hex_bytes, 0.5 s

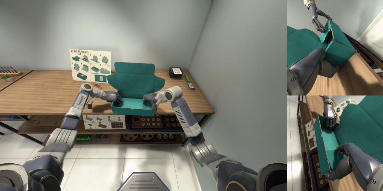R 42 519 416, -5 100 5, -71 -7 70, 84, tips 18 -3 124, 21 95 126, 4 98 125, -12 95 121, -28 96 106. L -215 576 502, 19 92 33, -98 18 8, 4, tips 14 -40 122, 21 -58 124, 4 -60 124, -12 -62 121, -28 -65 109. Base. Head 0 45. Camera 596, 0 70 71, 100 0 0

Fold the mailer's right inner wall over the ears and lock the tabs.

70E8678377D085E35B35D8008008007FF7B08028027A880380179B7FF8017C481B800800800800800800FFC800800800800800800800800800800800800800800800800800800800800
